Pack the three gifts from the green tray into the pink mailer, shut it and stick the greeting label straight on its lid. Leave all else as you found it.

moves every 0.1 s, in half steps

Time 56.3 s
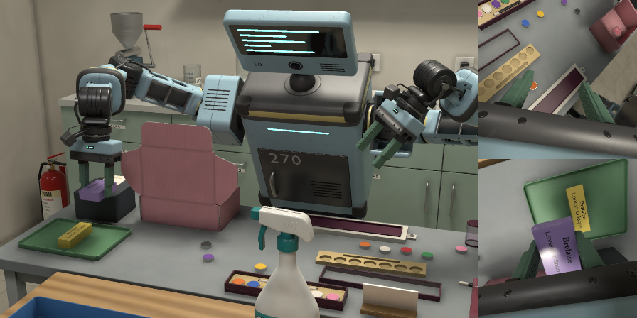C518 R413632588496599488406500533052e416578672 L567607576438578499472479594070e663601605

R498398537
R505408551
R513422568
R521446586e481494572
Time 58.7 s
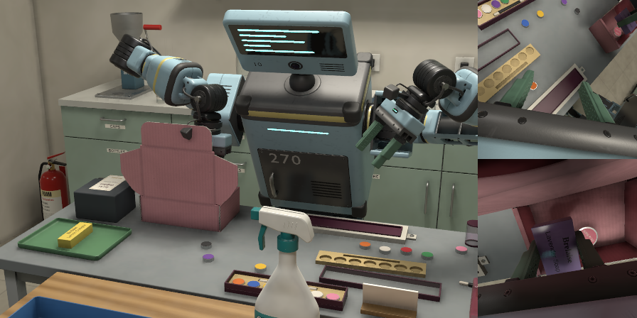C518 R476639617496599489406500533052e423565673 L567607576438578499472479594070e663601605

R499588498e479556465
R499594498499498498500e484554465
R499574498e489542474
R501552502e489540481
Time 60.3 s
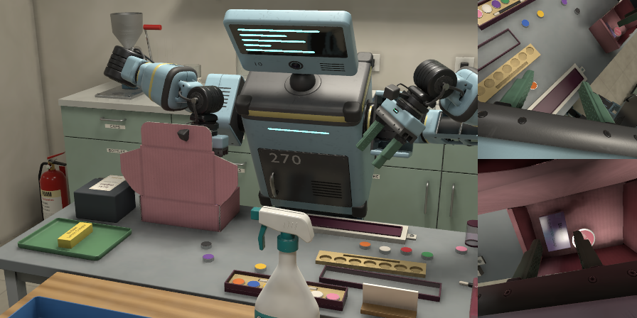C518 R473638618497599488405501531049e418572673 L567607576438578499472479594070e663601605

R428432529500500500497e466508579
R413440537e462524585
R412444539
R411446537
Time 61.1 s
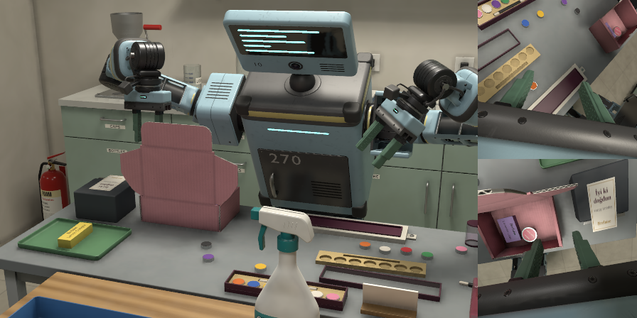C518 R435613632497599487405501530046e407582704 L567607576438578499472479594070e663601605

R410456478e498504494
R423470444
R439484415
R452494398501500502500
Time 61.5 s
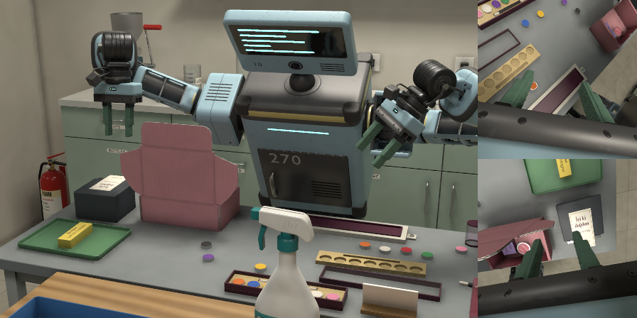C518 R421608621497599488405501530046e408579699 L567607576438578499472479594070e663601605

R461502393
R461518395
R460536402499498503500
R458560415
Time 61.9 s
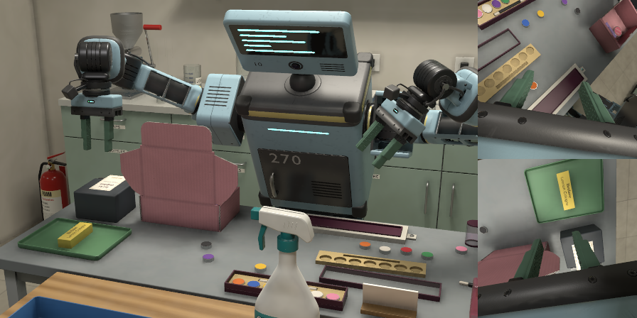C518 R413611600497599489404501529046e413575681 L567607576438578499472479594070e663601605

R457578432e505532441
R458594451
R460602465
R462604471498498501500
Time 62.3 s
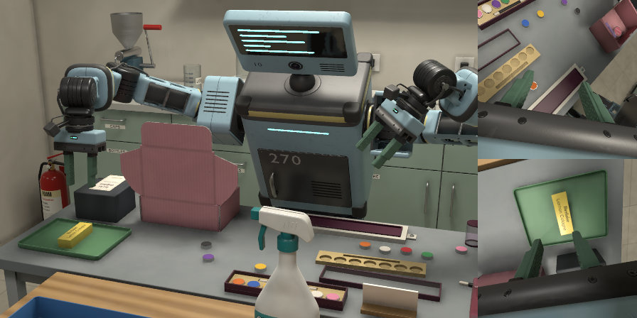C518 R403632589497599488404500529046e413583672 L567607576438578499472479594070e663601605

R466596476
R478560484
R492522494
hold
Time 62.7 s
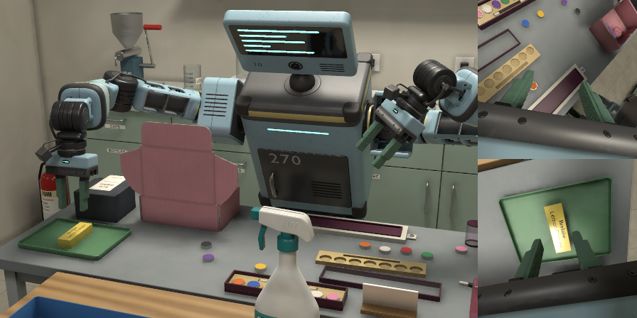C518 R399643586497599488404501528046e413588669 L567607576438578499472479594070e663601605

hold
R500538500501500502500
R500574500503500501500
R500578500
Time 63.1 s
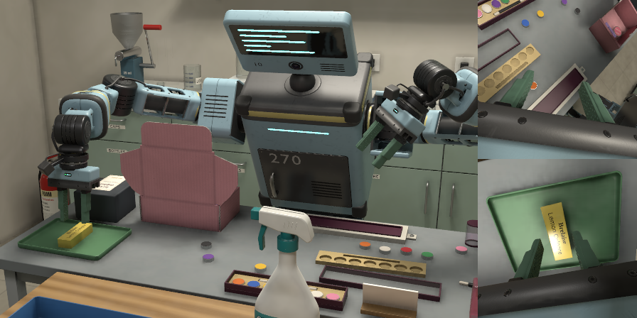C518 R399650586496599489404500528046e412591669 L567607576438578499472479594070e663601605

R499556498
R500538500
R500526500
R500514500
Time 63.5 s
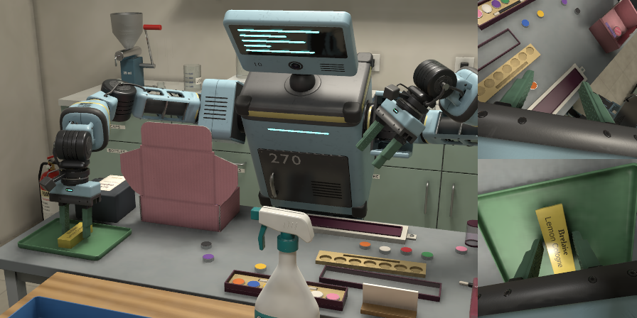C518 R399660586496599489404500528046e412594668 L567607576438578499472479594070e663601605

R500506500
hold
R500500500500500500495
hold
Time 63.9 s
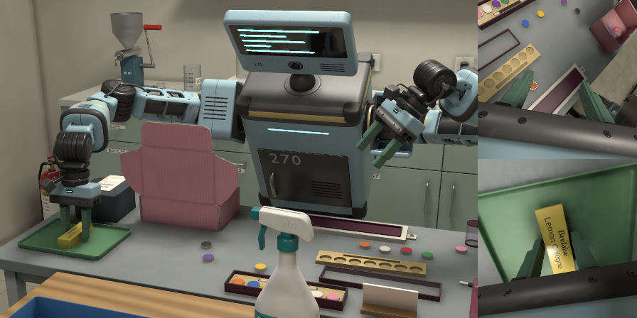C518 R399660586496599489404500528041e411595668 L567607576438578499472479594070e663601605

R500500500500500500495
hold
R500498500500500500495
hold
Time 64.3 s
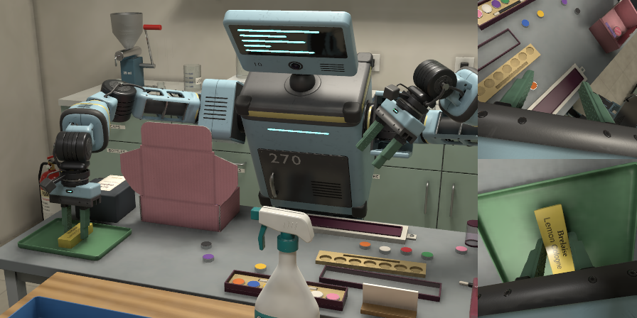C518 R399660586496599489404500528034e411595668 L567607576438578499472479594070e663601605

R500500500500500500495
hold
R500500500500500500495
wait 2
R501460502
R500422506
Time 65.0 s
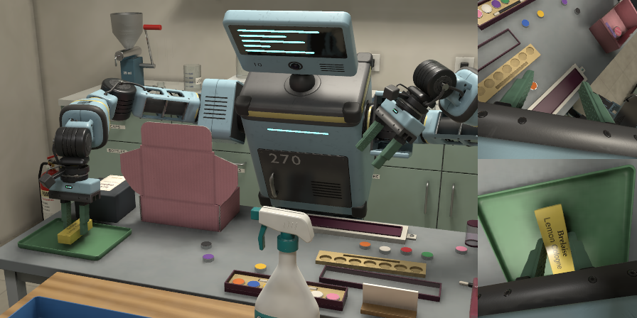C518 R399658586496599489404500528033e412593668 L567608576438578499472479594070e663601605

R498402520e498470524
R496404537
R497406552500502500500
R501414565
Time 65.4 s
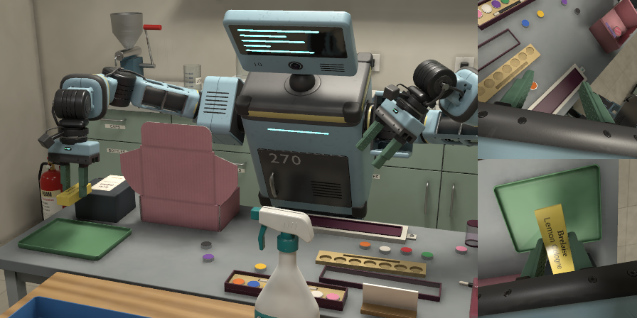C518 R399635595496599488404500529033e410586676 L567607576438578499472479594070e663601605

R509432581
R518452593500502500500
R525474602
R532490603
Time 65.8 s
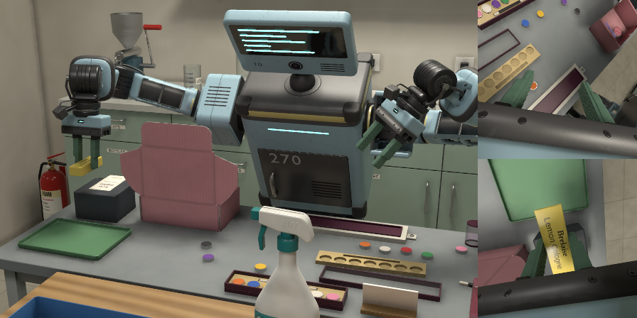C518 R403625615495599488405499530033e406585695 L567607576438578499472479594070e663601605

R538500603
R545506599501502497500e487552579
R561514585
R580520561
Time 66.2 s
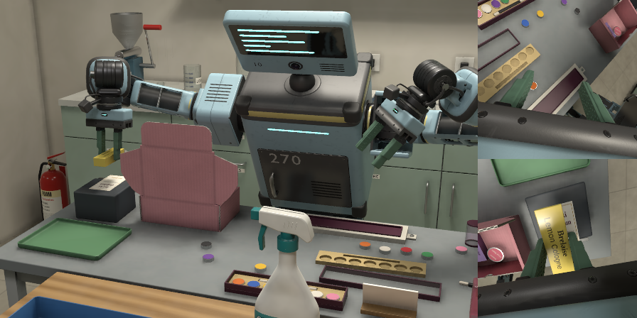C518 R412626633496599487405500531033e403595712 L567607576438578499472479594070e663601605

R595526524
R601532492
R602536471502502499500
R601536463e507458436
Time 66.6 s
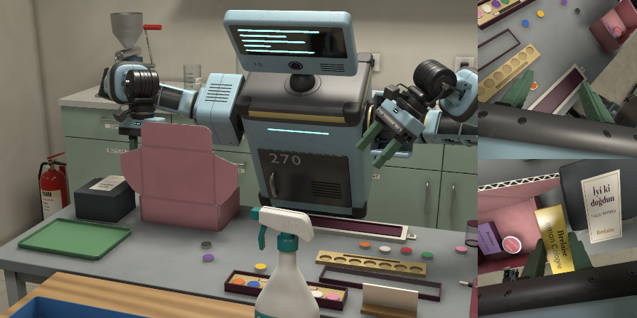C518 R435633633495599488405499532033e404592709 L567607576438578499472479594070e663601605

R601536461e510458426
R595534463
R561522475
R522510490499500498500
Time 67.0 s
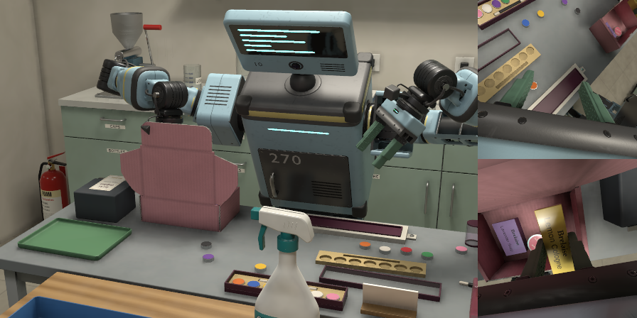C518 R451639627495599489405499531033e407584695 L568608576438578499472479594070e663601605

hold
R500500500
R501508497
R502544495500502500500
